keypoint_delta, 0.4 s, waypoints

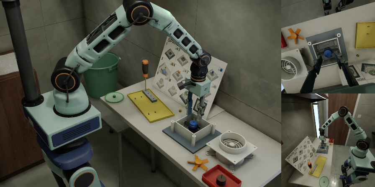R 239 838 1149, 0 100 0, -62 0 78, 50. Base. Camera 955, 0 54 84, 100 0 0

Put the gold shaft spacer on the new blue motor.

R489496557499500501499500501 B500500500
